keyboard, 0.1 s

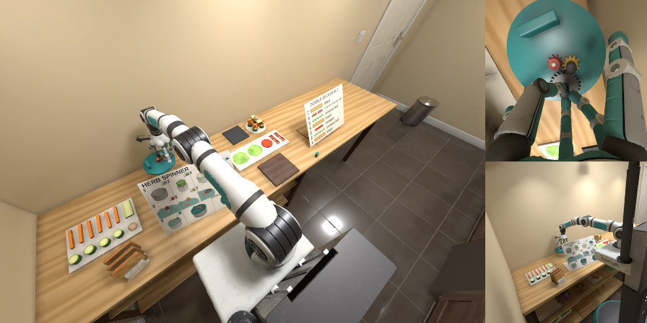R -448 754 653, -6 100 -5, 62 8 78, 11, tips 0 -15 146, 96 -32 142, 7 10 146, -8 11 146, -100 -32 140. Base. Camera 1740, 0 79 62, 100 0 0

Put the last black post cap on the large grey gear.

> x11
